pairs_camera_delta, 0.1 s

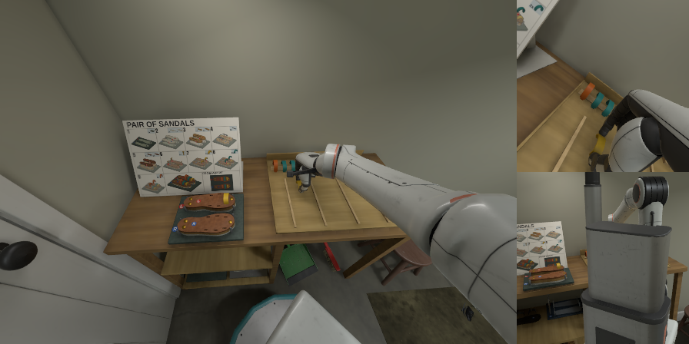R 171 45 707, 0 66 75, -6 -75 66, 19, tips 22 38 176, 22 94 177, 9 61 96, -14 57 86, -30 57 77. Base. Head 43 46. Camera 1386, 0 -69 -72

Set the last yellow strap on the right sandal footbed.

position x=-2 y=-19 z=-21 rotation rx=-0.1 ry=+0.0 rz=+0.0 grip=-15 thumb thumb_x=+1 thumb_y=+15 thumb_z=-3 index index_x=+2 index_y=-15 index_z=-4 middle middle_x=+0 middle_y=+0 middle_z=-4 ring ring_x=+0 ring_y=+1 ring_z=-4 little little_x=+0 little_y=+1 little_z=-3 | base forward=+0 left=+0 turn_left=+0.0
